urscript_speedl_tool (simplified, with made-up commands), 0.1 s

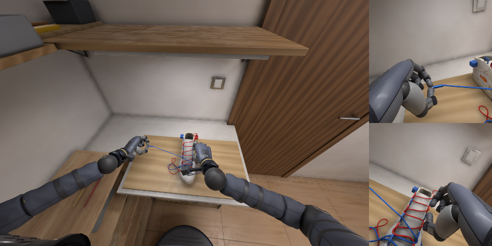R 44 552 345, -28 86 43, 7 -43 90, 5, tips 17 32 107, 18 62 108, 6 43 74, -10 40 67, -21 39 60. L -199 568 396, 51 79 35, 4 38 -92, 0, tips 18 -37 106, 20 -52 108, 7 -44 67, -10 -42 60, -21 -40 54. Base. Camera 1561, 0 70 71, 100 0 0

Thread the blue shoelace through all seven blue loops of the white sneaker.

right: speedl(in_tool([0.000, 0.000, 0.000, 0.00, 0.00, 0.00]), a=5)
right: rq_move(243)
right: set_thumb([0.000, 0.000, 0.000])
right: set_index([0.000, 0.000, 0.000])
right: set_middle([0.000, 0.000, 0.000])
right: set_ring([0.000, 0.000, 0.000])
right: set_little([0.000, 0.000, 0.000])
left: speedl(in_tool([-0.149, -0.081, -0.105, 0.26, -0.40, 0.21]), a=5)
left: rq_move(255)
left: set_thumb([0.000, 0.000, 0.000])
left: set_index([0.000, 0.000, 0.000])
left: set_middle([0.000, 0.000, 0.000])
left: set_ring([0.000, 0.000, 0.000])
left: set_little([0.000, 0.000, 0.000])
set_base([0.000, 0.000, 0.00])
